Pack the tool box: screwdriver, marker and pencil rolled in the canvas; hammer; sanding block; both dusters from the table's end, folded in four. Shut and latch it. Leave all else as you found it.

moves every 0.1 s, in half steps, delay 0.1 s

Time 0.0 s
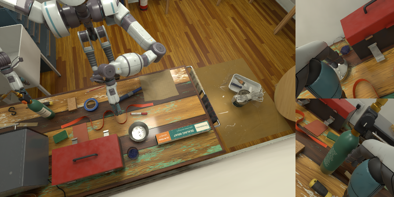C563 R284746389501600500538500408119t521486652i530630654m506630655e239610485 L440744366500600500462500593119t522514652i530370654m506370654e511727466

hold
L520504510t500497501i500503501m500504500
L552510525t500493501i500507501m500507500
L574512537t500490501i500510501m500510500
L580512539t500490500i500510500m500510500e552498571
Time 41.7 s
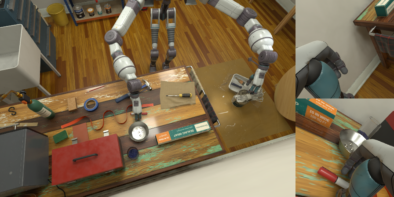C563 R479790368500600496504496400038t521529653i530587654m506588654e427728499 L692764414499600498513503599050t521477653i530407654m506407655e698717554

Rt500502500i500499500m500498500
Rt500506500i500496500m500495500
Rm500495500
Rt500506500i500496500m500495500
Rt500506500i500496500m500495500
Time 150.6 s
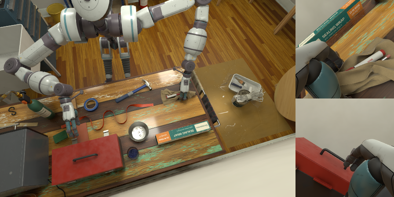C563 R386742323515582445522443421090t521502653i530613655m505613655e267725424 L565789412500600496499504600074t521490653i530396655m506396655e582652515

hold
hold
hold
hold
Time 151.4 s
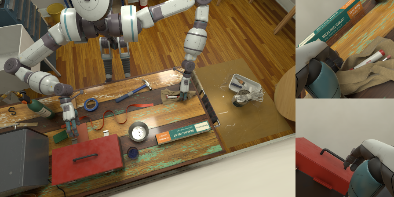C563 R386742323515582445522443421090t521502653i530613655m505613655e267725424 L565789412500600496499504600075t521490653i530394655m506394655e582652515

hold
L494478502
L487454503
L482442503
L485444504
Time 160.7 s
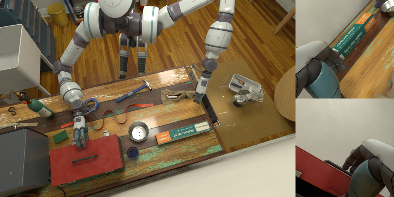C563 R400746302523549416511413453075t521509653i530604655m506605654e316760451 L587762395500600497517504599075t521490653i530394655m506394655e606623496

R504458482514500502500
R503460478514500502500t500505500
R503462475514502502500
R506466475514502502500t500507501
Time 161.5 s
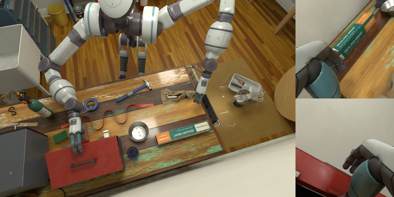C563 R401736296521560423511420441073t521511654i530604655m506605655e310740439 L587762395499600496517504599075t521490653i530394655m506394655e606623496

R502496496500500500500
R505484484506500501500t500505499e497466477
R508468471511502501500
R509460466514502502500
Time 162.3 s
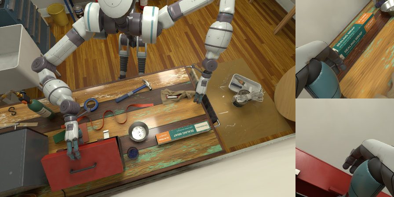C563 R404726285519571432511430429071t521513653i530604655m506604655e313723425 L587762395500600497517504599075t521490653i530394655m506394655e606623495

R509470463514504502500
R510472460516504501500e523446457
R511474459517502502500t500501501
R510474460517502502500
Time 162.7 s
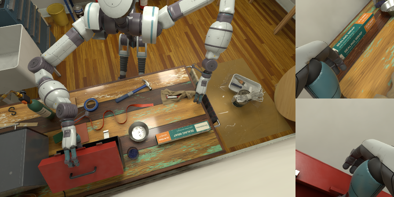C563 R406720277517579441510439422071t521513653i530604655m506604655e318711416 L587762395500600497517503599075t521490653i530394655m506394655e606623495

R511478459517504502500t500500501
R512482456515504503500
R511486459515502503500t500501500
R506492475510502503500
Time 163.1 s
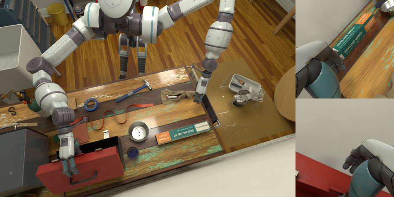C563 R408717268514586451510449414072t521512654i530604655m506604655e326703407 L587762395500600497517503599075t521490653i530394655m506394655e606623496

Rt500500499
hold
R498500501t500499500
Rt500499500
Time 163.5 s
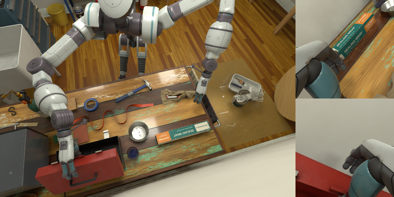C563 R408716267513587452510450414072t521512653i530604655m506604655e327702406 L587762395500600496517504599075t521490653i530394655m506394655e606623496

R502500496502500499500
R504496479508500501500e521476481
R509494463512502503500e540464467
R515492453515504503500
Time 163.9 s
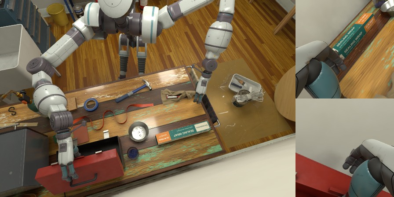C563 R409715263512589456509455411073t521511653i530604655m506604655e331698402 L587762395500600496517504599075t521490653i530394655m506394655e606623496

R513498455518504504500
R512496456515502503500
R510500460512502503500
R509502463512504503500
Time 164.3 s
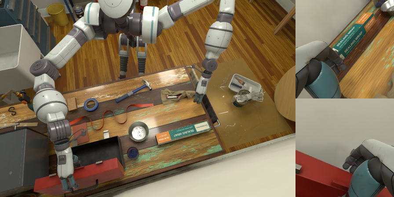C563 R412715254510594467509466406074t521511653i530604655m506607655e344693394 L587762395500600497517503599075t521490653i530394655m506394655e606623496

R507504467511504504500m500498499
R504502479507502502500
Rm500498499
hold
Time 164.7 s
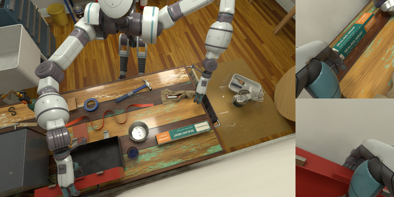C563 R413716249508596473508473404074t521511653i530604655m506606654e353690390 L587762394499600497517503599075t521490653i530394655m506394655e606623496

R497498502m500497500
Rm500497500
R500500500
R502504496
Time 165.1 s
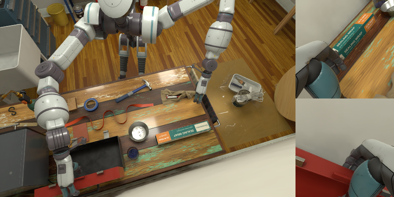C563 R413716250508596473508472404073t521511653i530604655m506606655e352690390 L587762395499600496517504599075t521490653i530394655m506394655e606623496

R503506490
R501506489m500497499
R504506489
R504508489
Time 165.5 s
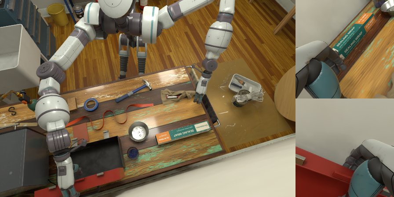C563 R413717247508596473508472404073t521511653i530604655m506605654e355691389 L587762395499600496517504599075t521490653i530394655m506394655e606623496

R504508489m500497500
R503506488
R503506490
R504504495
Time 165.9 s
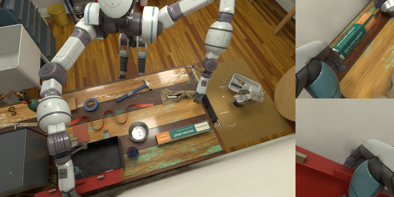C563 R414719245508596473508472404073t521511653i530604655m506605654e359691388 L587762395500600497517504599075t521490653i530394655m506394655e606623496

hold
R498498501
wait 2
R500496497m499497500
R501494494
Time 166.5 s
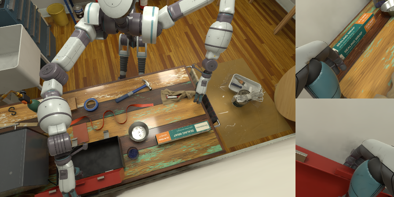C563 R414719244508596473508472404073t521511653i530604655m506605654e359691387 L587762395499600496517504599075t521490653i530394655m506394655e606623496

R501492494e508488497
R501492494
R502488499
R501490502
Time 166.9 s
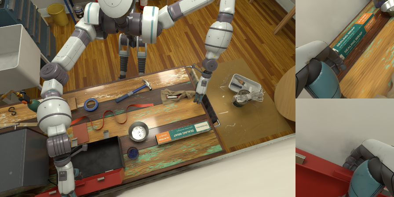C563 R414718243508596473508472404073t521511653i530604655m505604655e361690387 L587762394499600496517504599075t521490653i530394655m506394655e606623496

R501484502m501498500
R500484500
R500484500
R500484503m500498500
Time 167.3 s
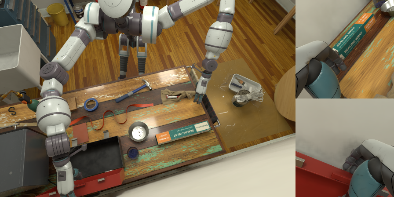C563 R414715243508596473508472404072t521511653i530604655m506603655e361688387 L587762395499600496517504599075t521490653i530394655m506394655e606623496

R499474506m500501500
R497462510m500502500
R497456512
R497458515
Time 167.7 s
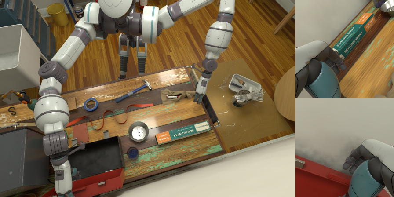C563 R414708244508596472508472404073t521511653i530604655m506604655e360685387 L587762394499600496517504599075t521490653i530394655m506394655e606623496

R500474533e464488515
R503490550e446496521
R503496560e441504525
R506496564e445502524
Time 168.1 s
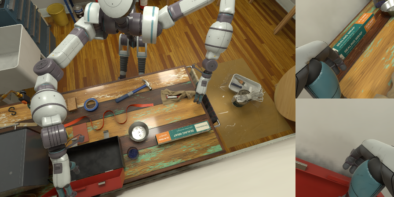C563 R415703253508596472508471404073t521511653i530604655m506605655e350684391 L587762395499600496517504599075t521490653i530394655m506394655e606623496

R507498562e451500522
R509500561t500502500i500498500m500498500
R513510563504498502500t500506500i500495500m500495500
R518520567507498502500t500509500i500492500m500491500
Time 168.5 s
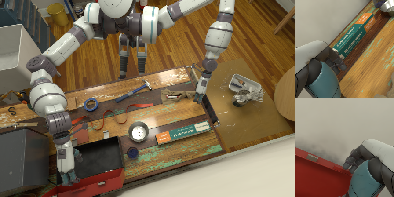C563 R416703266507596472508471405071t521512653i530603655m506603655e340685396 L587762395499600496517504599075t521490653i530394655m506394655e606623496

R522526569507498502500t500510500i500490500m500490500e472504516
R522526569508498504500t500501500i500499500m500499500e473504518
R524526570510498503500t500504500i500497500m500499500e477504515
R522528569510498503500t500501500i500497500m500497500e478506514
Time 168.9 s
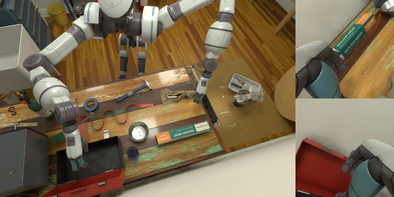C563 R421708281505597476510476404056t521520653i530596655m506596655e334686400 L587762395499600496517504599075t521490653i530394655m506394655e606623496

R522528569508496504500t500504500i500495500m500495500e481506512
R522526569508498504500t500501500i500499500m500499500e481506512
R522528569508498501500t500505499i500497499m500499499e486506511
R522526569508498501500t500502500i500499500m500499500e486504511
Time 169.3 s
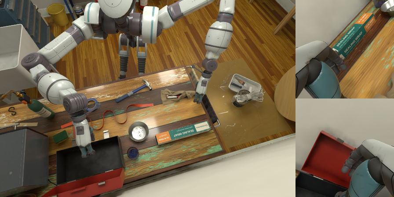C563 R425714297503598481511480403049t521523653i530592655m506592655e329688403 L587762395499600497517504599075t521490653i530394655m506394655e606623496

R522524569508498504500i500498500e489502509
R521530564508498504500t500504500i500497500m500497500e494508505
R514510537506498501500t500501500i500501500m500499500e497500502
R504506512t500499500i500501500
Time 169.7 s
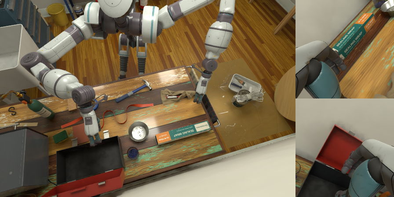C563 R430719311502599485513485402042t521527653i530589654m506590654e327689405 L587762395499600496517504599075t521490653i530394655m506394655e606623496

R500502500t500498500m500501500
hold
hold
hold
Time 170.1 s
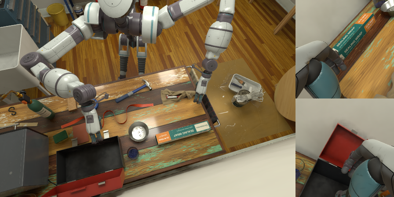C563 R430720311502599486513486402045t521525653i530590654m506591654e327689405 L587762395499600496517504599075t521490653i530394655m506394655e606623496

R500498500
R502498499
hold
hold
hold
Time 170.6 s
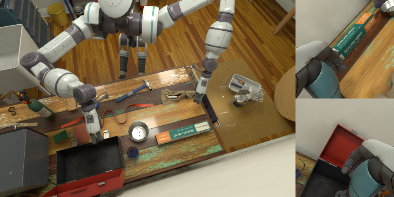C563 R430719311502599486513486402045t521525653i530590654m506591654e327689404 L587762395499600496517504599075t521490653i530394655m506394655e606623496

B499501500
B496503501
B491507501
B486511502
R504496505 B482515503
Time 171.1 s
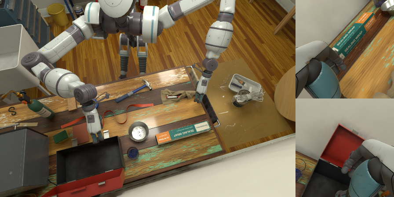C563 R432720313502599487514487402045t521525653i530590654m506591654e331689407 L589762397500600497517503599075t521490653i530394655m506394655e609623499

B477518504
B473522504
B469525505
B466527505
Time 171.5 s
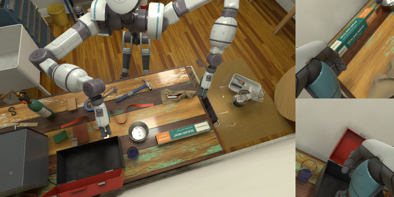C563 R444720323502599487515486402045t521525653i530590654m506591654e342689416 L600762408500600497515503599075t521490653i530394655m506394655e619623512

B463530506
B460532506
B458534507
B456535507
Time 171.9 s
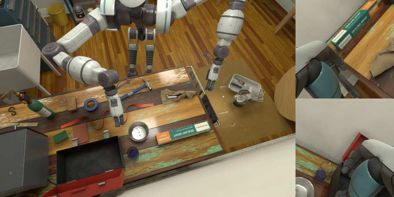C563 R463720338502599487517486402045t521525653i530590654m506591654e359689430 L617762427500600497514503599075t521490653i530394655m506394655e634623531

B454537507
B453538507
B452538508
B452538508
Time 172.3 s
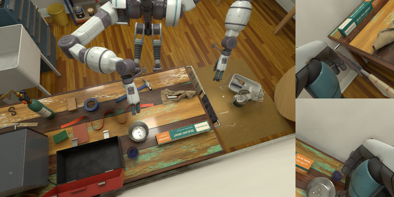C563 R484719357503599487519486403045t521525653i530590654m506591654e379689447 L637762449500600496511504599075t521490653i530394655m506394655e652623554

B453538507
B454537507
B455536507
B456534507
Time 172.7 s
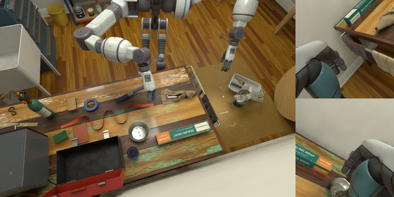C563 R506719377503599487521486403045t521525653i530590654m506591654e399689465 L656762473500600496509504600075t521490653i530394655m506394655e669623578

B459533507
B461531506
B464529505
B468526505
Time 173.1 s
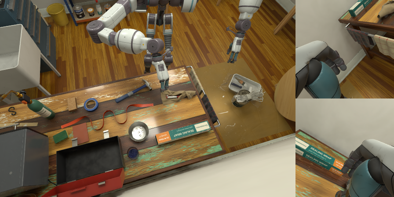C563 R524719395503599487523486404045t521525653i530590654m506591654e415689480 L673762493500600496507504600075t521490653i530394655m506394655e683623598

B472523505
B476519504
B480516503
B484513502
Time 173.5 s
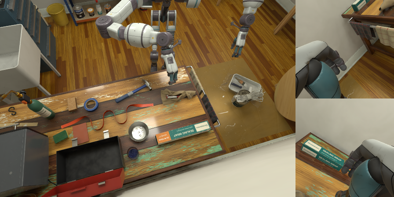C563 R537719407503599487524486404045t521525653i530590654m506591654e425689489 L683762507500600496506504600075t521490653i530394655m506394655e692623611

B488509502
B493505501
hold
hold
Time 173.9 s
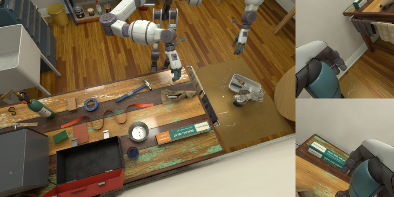C563 R541719412503599486525486404045t521525653i530590654m506591654e428689492 L687762513500600496505504600075t521490653i530394655m506394655e694623615

hold
hold
hold
R496514505m500499500 L473500471t500497500m500501500
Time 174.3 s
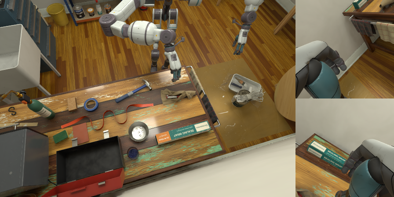C563 R540720411504599487524486404045t521525653i530590654m506591654e428689492 L687762512500600496505503600075t521490653i530394655m506394655e694623614

R492534506503502500500t500501500 L441502439500502500500t500494500i500503500m500504500
R487546503t500504500i500498500 L426504423t500491500i500507500m500508500
R487544503504500502500t500501500i500499500m500499500 L428504422502502499500t500490500i500510500m500510500
R489538506504500502500t500501500 L430502425500502500500t500489500i500510500m500511500
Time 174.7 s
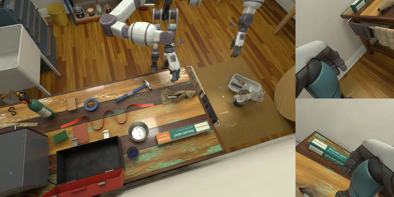C563 R539726412503599488524488404042t521527653i530589654m506590654e426693494 L675762499500600497506503600063t522483653i530399655m506400655e696625599

R492538509t500504500i500498500m500498500e492514506 L431502429498502501500t500491500i500510500m500505500
R490538510503502500500t500500501i500501500m499500500e492514506 L431502429498502501500t500498500i500506500m500505500
R489538509503502500500t500503500i500498500m500499500e490514507 L431502427500504500500t500499500i500504500m500504500
R489540506504500499500t500498500i500500501e490514507 L430502425t500501500m500501500e492512413
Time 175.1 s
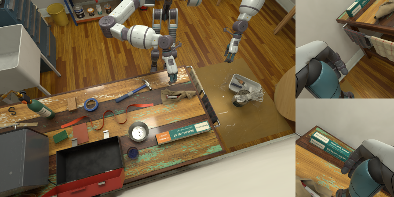C563 R537734414502600491523490403040t521529654i530589654m506589654e424696495 L660763484500600498508502600044t522474653i530410655m506409655e697628581

R488542504504500499500t500499500i500499500 L430500425t500493499i500506499m500502499
R488540507503502500500 L431500427498502501500t500499500i500501500m500501500
R490536507503502500500 L431500427t500497500i500502500m500502500
R490538507i500501500 L431502427498502501500t500501500i500497500m500501500
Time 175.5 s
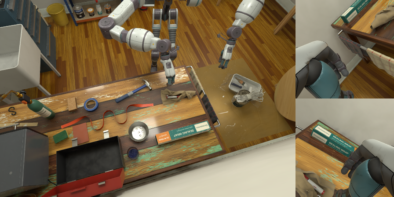C563 R534743416502600493522493403039t521528653i530587654m506588654e422700496 L644763468500600499510501600038t522471653i530414655m506411654e692630561

R489540506504500502500 L431502427498502501500t500501500i500498500e462502411
R489540506 L431502427498504501500e452498411
R489538506503502500500 L430500425e450500415
R489540509503502500500 L431500427500502500500e459514423
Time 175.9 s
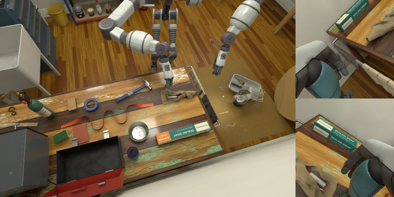C563 R532752417501600496522495403040t521528653i530588654m506588654e421704498 L629764452500600499511501599040t522472653i530412655m506412654e681629540

R489538509503502500500 L431500427e475532434
R489540509503502500500 L434502427498502501500e489550443
R490540507503500500500 L434502427e495562448
R492538506504500502500 L434502427498502501500e494564449
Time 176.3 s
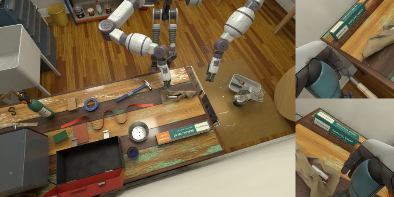C563 R529761419500600498520498402040t521528653i530588654m506588654e420707500 L614764436500600500513500599040t522472653i530412655m506412654e675638526

R491536504 L433502425e490568447
R494522502 L433500425498502501500e488572449
R497508502502500499500 L438500432500502500500e486570453
L463500458e490544470
